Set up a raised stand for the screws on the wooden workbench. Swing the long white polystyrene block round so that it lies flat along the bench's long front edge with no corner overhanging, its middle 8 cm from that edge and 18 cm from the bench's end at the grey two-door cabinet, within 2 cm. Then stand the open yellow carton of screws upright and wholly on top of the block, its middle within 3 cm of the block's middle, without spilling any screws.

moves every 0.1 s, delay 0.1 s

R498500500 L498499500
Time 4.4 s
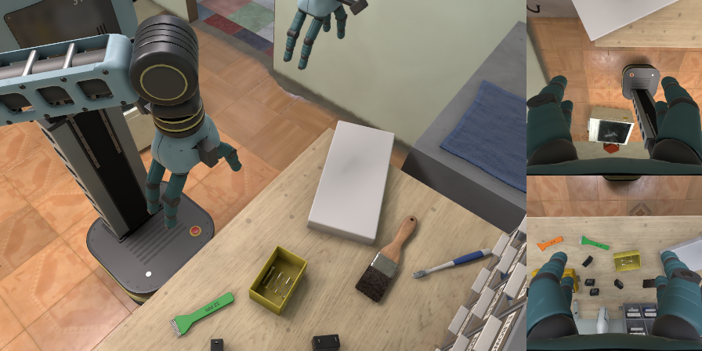C554 R476619333500600500566500575112t519434631i519566631m481566631r481434631e400577333 L528623422500600500434500425112t519566631i519434631m481434631r481566631e493566491

Lt500502499i500498499m500498499r500502499
Lt500510495i500490495m500490495r500510495
Lt500520489i500480489m500480489r500520489
R498499500 Lt500524484i500476484m500476484r500524484
Lt500518487i500480486m500480486r500520486
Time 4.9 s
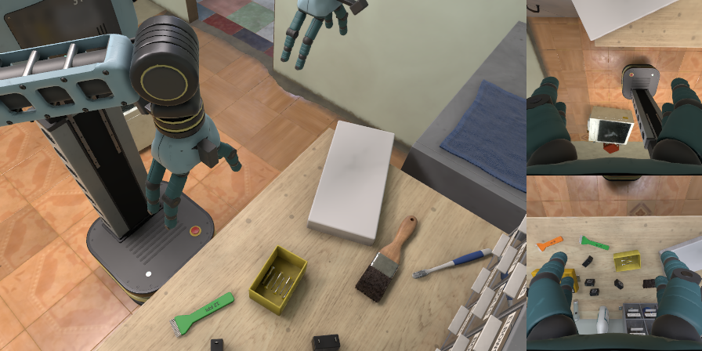C554 R476619333500600500566500575112t519434631i519566631m481566631r481434631e400577333 L528623422500600500434500425112t519580624i519421625m481421625r481579625e493566491

hold
Lt500504496
hold
hold
L499499502t500501499
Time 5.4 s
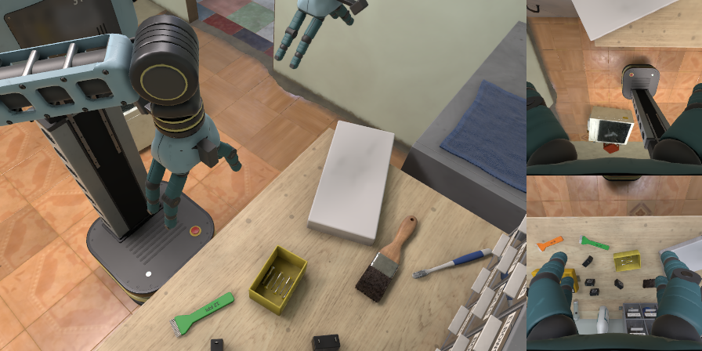C554 R476619333500600500566500575112t519434631i519566631m481566631r481434631e400577333 L528623422500600500434500425112t519593614i519405613m481405613r481595613e493566491

L503498506500500499500
L509495515499499497500
L517493527498498496500e494502518
L523492539497498495500e491504526
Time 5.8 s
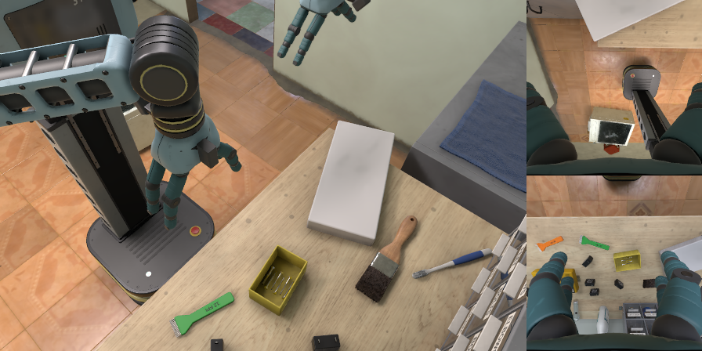C554 R476619332500600500566500575112t519434631i519566631m481566631r481434631e400577333 L530622425501600499434500425112t519593614i519405613m481405613r481595613e492567492

L527492550496498494500e488508533
L528496557495499494500e487515538
L527502561494500495500e486523540
L524511560494503496500e488531539
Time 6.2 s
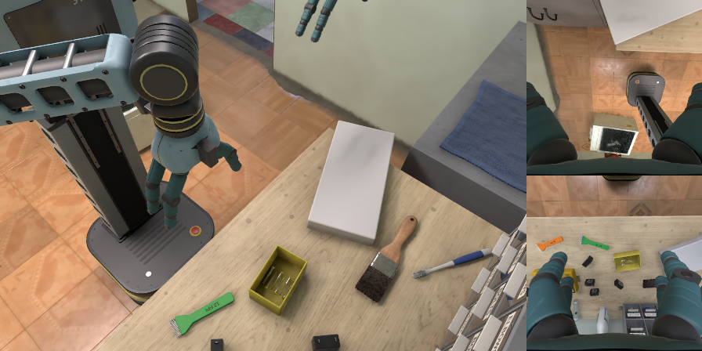C554 R476619333500600500566500575112t519434631i519566631m481566631r481434631e400576333 L540620441508600493436500423112t519593614i519405613m481405613r481595613e489570504

L520521553493506497500e490539536
L515531541493510497500e494546530
L509539524493515498500e500552521
L505544503493520498500e506552510
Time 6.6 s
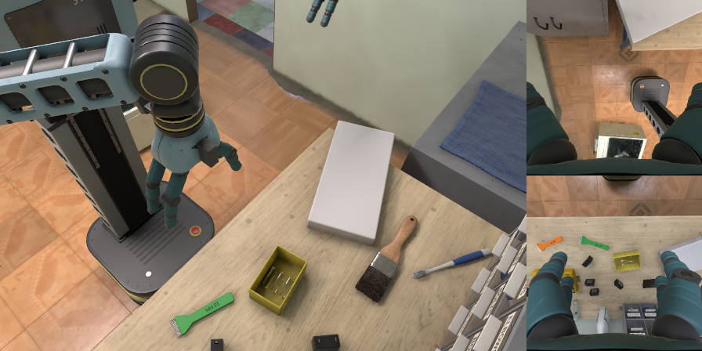C554 R476619333500600500566500575112t519434631i519566631m481566631r481434631e400577333 L547627458510598483430495428112t519593614i519405613m481405613r481595613e485582517

L501543482494525497500e513552499
L498539464495529495500e517551488
L495531450497532493500e523552478
L493522441498533492500e525538471
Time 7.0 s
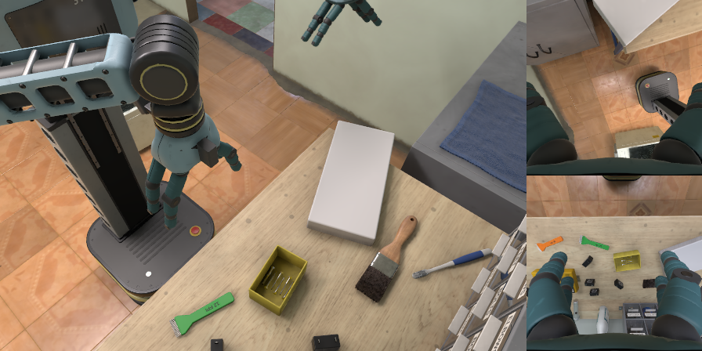C554 R476619333500600500566500575112t519434631i519566631m481566631r481434631e400577333 L548641452507596474412493452112t519593614i519405613m481405613r481595613e488599518

L492512435499533490500e525525466
L491502436500532488500e524514464
L491496442501529487500e521506466
L491493451502525488500e517502470
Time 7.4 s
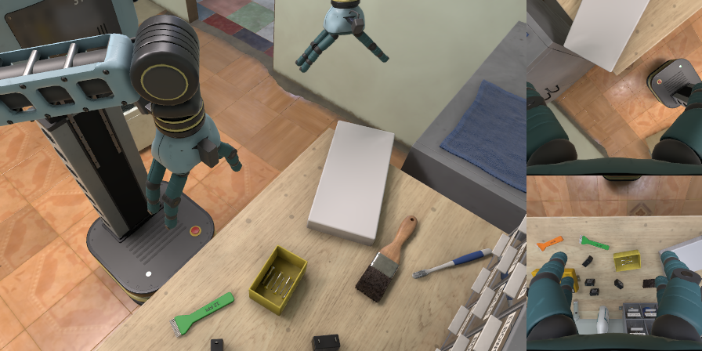C554 R476619332500600500566500575112t519434631i519566631m481566631r481434631e400577333 L546646431507595471401503488112t519593614i519405613m481405613r481595613e496610508

L492492461502520490500e513498476
L493493472501514492500
L495495483501509495500
hold
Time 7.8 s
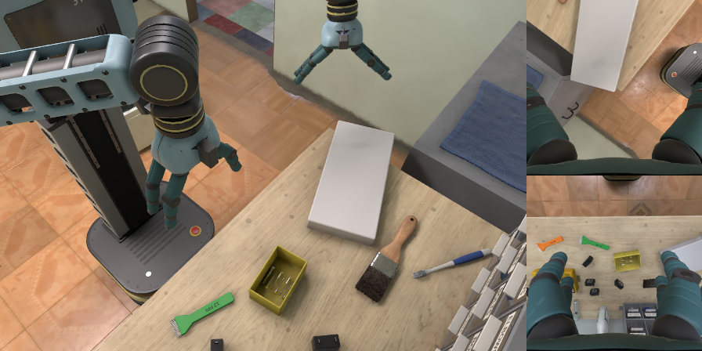C554 R476619332500600500566500575112t519434631i519566631m481566631r481434631e400577333 L544644418511595471402515511112t519593614i519405613m481405613r481595613e500610500

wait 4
L498499500
L497498500
hold
hold
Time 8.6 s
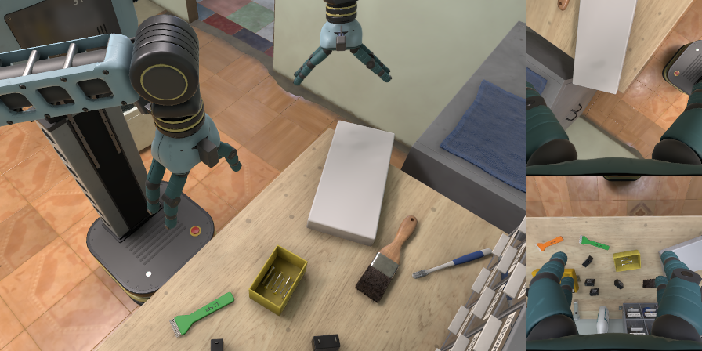C554 R476619333500600500566500575112t519434631i519566631m481566631r481434631e400577333 L544643417511595471402516513112t519593614i519405613m481405613r481595613e501610498

hold
R492500494 L504502493502501501500
R486500486 L511506486506503502500
R478500476 L519511476511506503500
R473500469 L524514469515508504500
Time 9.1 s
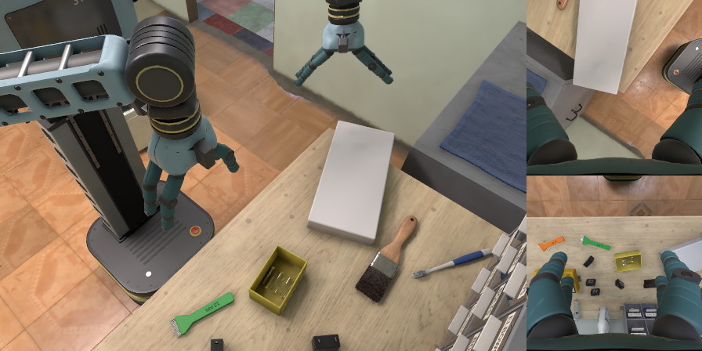C554 R475619331500600500566500575112t519434631i519566631m481566631r481434631e399577332 L545644416510596473402514515112t519593614i519405613m481405613r481595613e502611495

R469500466 L526516466517510504500
R468499466 L526515466517510504500
R468499468 L522513471514508503500
R470499470 L517510477511506502500
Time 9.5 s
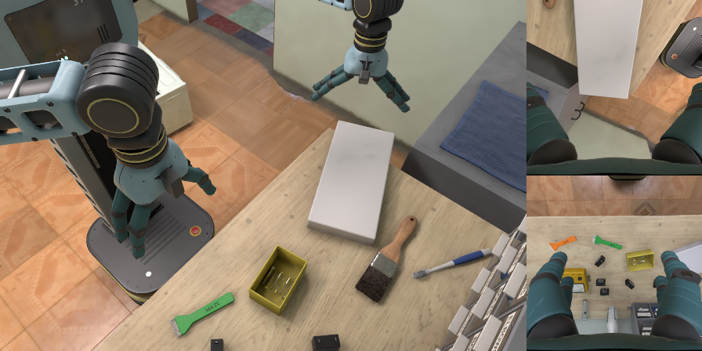C554 R466619320500600500566500575112t519434631i519566631m481566631r481434631e390577326 L554649405502599489404505527112t519593614i519405613m481405613r481595613e507611471

R475500475 L510506486507503500500
R481500481
R488500489
R494499496 L500500501
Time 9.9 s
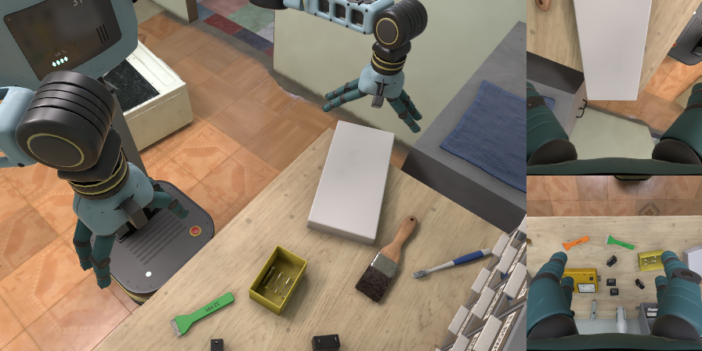C554 R457619311500600500566500575112t519434631i519566631m481566631r481434631e382578322 L559652399499600499405499532112t519593614i519405613m481405613r481595613e505607454

hold
hold
hold
hold
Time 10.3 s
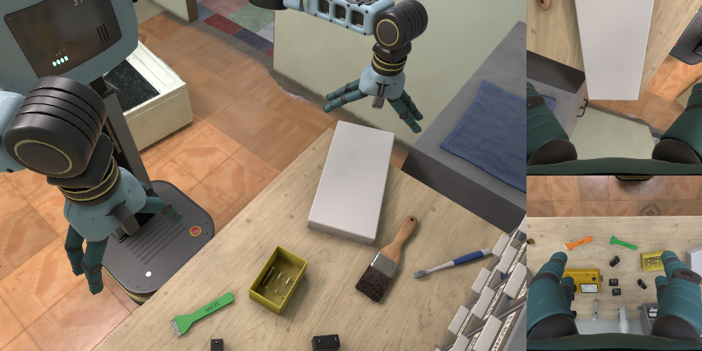C554 R456619310500600500566500575112t519434631i519566631m481566631r481434631e381578322 L559652399500600500405500532112t519593614i519405613m481405613r481595613e505607453

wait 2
R498499502 L498500502
hold
L498499502
hold
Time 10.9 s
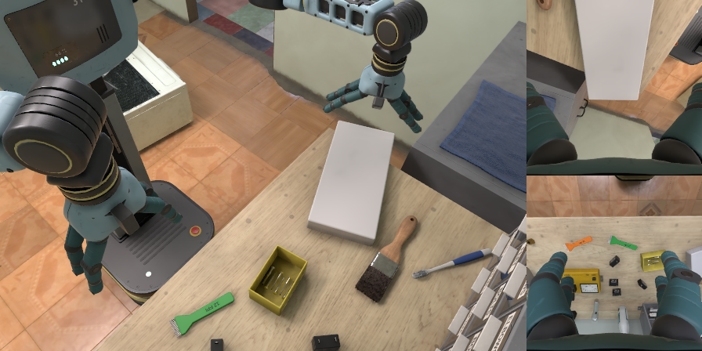C554 R456619310500600500566500575112t519434631i519566631m481566631r481434631e381578322 L559652400500600500405500532112t519593614i519405613m481405613r481595613e505608454

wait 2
R498501500 L498501501
R498507501e502506501 L498507501e499505497
R498516501e502515501 L498516501e499514497
R499524501e502524501 L498524501e499523497
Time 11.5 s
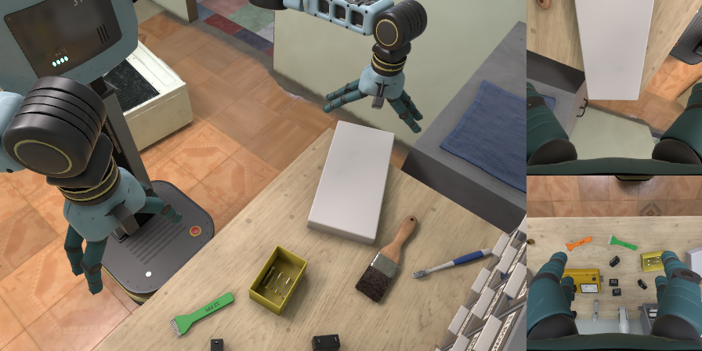C554 R456619310500600500566500575112t519434631i519566631m481566631r481434631e381579322 L559653400500600500405500532112t519593614i519405613m481405613r481595613e505608454

R499531500e502529500 L498531501e499528497
R499532500e502530499 L498531501e499529497
R498528501e502527500 L498527501e499526497
R498525501e502527500 L498525501e499525496
